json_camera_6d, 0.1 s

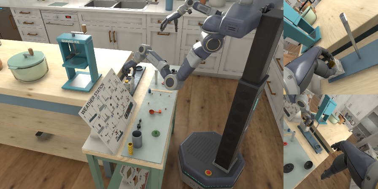R 211 -493 1609, -15 81 57, -97 0 -25, 96, tips 15 -12 123, 21 106 124, 4 106 125, -13 107 122, -28 104 102. L -84 -139 1487, 2 79 61, 98 9 -16, 31, tips 15 -24 125, 24 -69 125, 6 -69 125, -10 -40 65, -22 -39 59. Base. Camera 1705, -2 -80 -61
{"right": {"position": [0.211, -0.493, 1.609], "rotation": [0.198, 0.592, -0.782, -0.969, 0.000, -0.245], "gripper": 0.096, "thumb": [0.015, -0.012, 0.123], "index": [0.021, 0.106, 0.124], "middle": [0.004, 0.106, 0.125], "ring": [-0.013, 0.107, 0.122], "little": [-0.028, 0.104, 0.102]}, "left": {"position": [-0.084, -0.139, 1.487], "rotation": [0.180, -0.603, 0.777, 0.983, 0.093, -0.156], "gripper": 0.031, "thumb": [0.015, -0.024, 0.125], "index": [0.024, -0.069, 0.125], "middle": [0.006, -0.069, 0.125], "ring": [-0.010, -0.040, 0.065], "little": [-0.022, -0.039, 0.059]}, "base": [0.000, 0.000, 0.000]}

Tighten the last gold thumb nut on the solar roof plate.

{"right": {"position": [0.211, -0.493, 1.608], "rotation": [0.198, 0.591, -0.782, -0.969, -0.001, -0.246], "gripper": 0.096, "thumb": [0.015, -0.012, 0.123], "index": [0.021, 0.106, 0.124], "middle": [0.004, 0.106, 0.125], "ring": [-0.013, 0.107, 0.122], "little": [-0.028, 0.104, 0.102]}, "left": {"position": [-0.084, -0.139, 1.488], "rotation": [-0.269, -0.581, 0.768, 0.963, -0.179, 0.202], "gripper": 0.031, "thumb": [0.016, -0.024, 0.125], "index": [0.024, -0.070, 0.125], "middle": [0.006, -0.069, 0.125], "ring": [-0.010, -0.040, 0.066], "little": [-0.021, -0.039, 0.059]}, "base": [0.000, 0.000, 0.000]}
